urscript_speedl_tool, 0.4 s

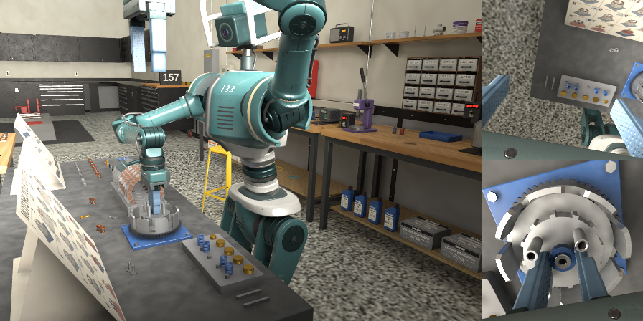R -247 396 1040, 0 100 0, -47 0 88, 27. L -150 -6 631, 0 100 0, -47 0 88, 110. Base. Camera 1355, 0 23 97, 100 -1 0

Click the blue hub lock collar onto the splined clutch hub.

speedl(in_tool([0.000, 0.000, -0.010, -0.01, 0.00, 0.00]), a=5) # right
rq_move(194) # right
speedl(in_tool([0.000, 0.000, 0.000, 0.00, 0.00, 0.00]), a=5) # left
rq_move(0) # left
set_base([0.000, 0.000, 0.000])
